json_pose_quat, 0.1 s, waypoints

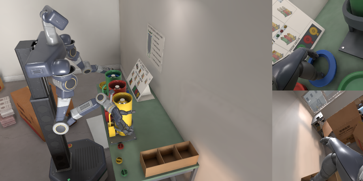R 421 -411 1030, 90 -31 -31, -34 -94 -5, 96, tips 16 -26 115, 21 120 115, 4 120 116, -12 120 113, -28 116 94. L 514 435 652, 0 0 -100, -88 47 0, 57, tips 15 -22 127, 23 -96 126, 7 -94 127, -10 -40 66, -22 -39 59. Base. Camera 218 -1157 1779, 23 79 -57, 96 -26 2
{"right": {"position": [0.421, -0.411, 1.030], "rotation": [0.080, 0.794, -0.156, 0.582], "gripper": 0.096, "thumb": [0.016, -0.026, 0.115], "index": [0.021, 0.120, 0.115], "middle": [0.004, 0.120, 0.116], "ring": [-0.012, 0.120, 0.113], "little": [-0.028, 0.116, 0.094]}, "left": {"position": [0.514, 0.435, 0.652], "rotation": [0.002, -0.515, 0.857, 0.000], "gripper": 0.057, "thumb": [0.015, -0.022, 0.127], "index": [0.023, -0.096, 0.126], "middle": [0.007, -0.094, 0.127], "ring": [-0.010, -0.040, 0.066], "little": [-0.022, -0.039, 0.059]}, "base": [0.000, 0.000, 0.000]}

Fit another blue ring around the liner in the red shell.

{"right": {"thumb": [0.015, -0.027, 0.115], "little": [-0.028, 0.117, 0.093]}, "left": {"position": [0.518, 0.413, 0.752], "rotation": [-0.001, -0.514, 0.858, 0.000], "gripper": 0.096, "thumb": [0.025, 0.043, 0.105], "index": [0.026, -0.114, 0.121], "middle": [0.003, -0.138, 0.112], "little": [-0.021, -0.039, 0.058]}, "base": [0.000, 0.000, -0.001]}
